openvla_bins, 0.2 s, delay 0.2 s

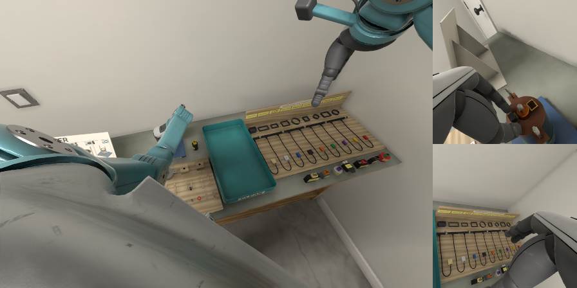R 225 -122 351, 0 61 79, 55 -66 51, 96, tips 15 -12 123, 21 106 124, 4 106 125. L -250 -26 830, -5 41 91, 98 -14 11, 10, tips 15 -29 124, 15 -65 125, 6 -43 73. Base. Camera 782, 0 -61 -79

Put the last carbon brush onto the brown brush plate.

128 128 128 128 128 128 255 128 128 128 128 128 128 128 128 128 128 125 123 128 128 128 26 128 128 128 128 128 128 128 128 128 128 128 128
